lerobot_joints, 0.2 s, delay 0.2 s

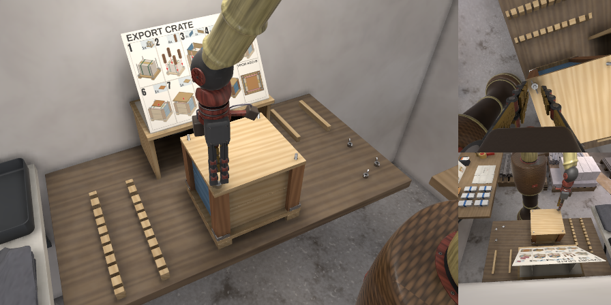R joints -9 23 34 90 1 32 -51, 588 89 287, 1 1 -100, 86 -51 0, 30. Torso joints 406. Base. Camera 86 478 917, 57 -48 -67, -67 -75 -3
{"j1.pos": -8.8, "j2.pos": 22.8, "j3.pos": 33.8, "j4.pos": 90.4, "j5.pos": 0.6, "j6.pos": 32.1, "j7.pos": -51.0, "grip.pos": 23, "t1.pos": 406.2, "forward.pos": 0.0, "left.pos": 0.0, "turn_left.pos": 0.0}

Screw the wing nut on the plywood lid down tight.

{"j1.pos": -8.9, "j2.pos": 23.3, "j3.pos": 34.0, "j4.pos": 90.2, "j5.pos": 0.6, "j6.pos": 31.7, "j7.pos": -53.1, "grip.pos": 23, "t1.pos": 406.2, "forward.pos": 0.1, "left.pos": 0.0, "turn_left.pos": 0.0}
